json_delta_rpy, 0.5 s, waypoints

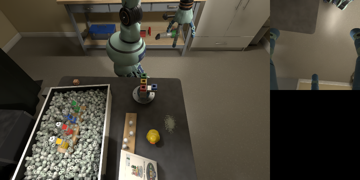R 326 -115 358, 0 0 -100, 0 100 0, 142, tips 0 -82 147, 71 41 147, -71 41 147. Base. Camera 423 -825 802, -29 51 -81, 90 43 -5

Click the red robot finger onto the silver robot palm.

{"arm": {"position": {"x": -0.1, "y": 0.0, "z": 0.0}}, "base": {"forward": -72.8, "left": -81.3, "turn_left": -2.5}}
